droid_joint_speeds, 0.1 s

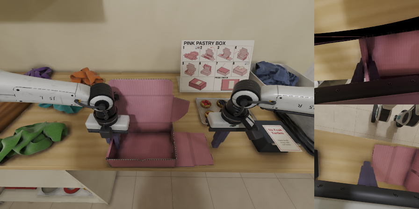R joints 94 52 -107 111 -93 76 -121, 423 -231 32, 1 0 -100, -1 100 0, 0. L joints 102 35 -119 109 -90 71 -108, 421 174 22, 1 8 -100, 1 -100 -8, 13. Torso joints 371. Base. Camera 151 0 505, 73 1 -68, 1 -100 0

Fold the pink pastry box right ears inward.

[-0.17, -0.06, -0.06, -0.07, -0.15, -0.15, 0.02, 1.00, 0.00, 0.00, 0.00, -0.01, 0.00, 0.00, 0.00, 0.92, 0.000, 0.000, 0.000, 0.00]
